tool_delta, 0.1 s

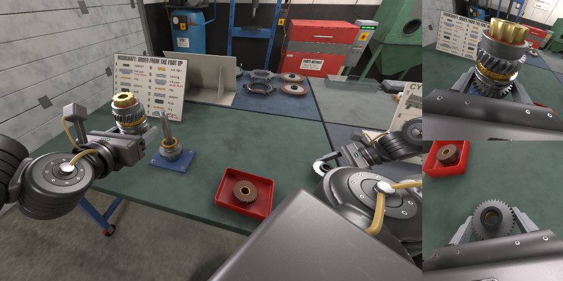R 405 484 383, -69 71 12, 17 0 99, 82. L -183 260 335, 16 26 95, 99 0 -17, 72. Head -40 41. Camera 520, 0 66 75, 100 0 0

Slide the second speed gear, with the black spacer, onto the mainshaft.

R539507509501501499490 L503500497500501500490
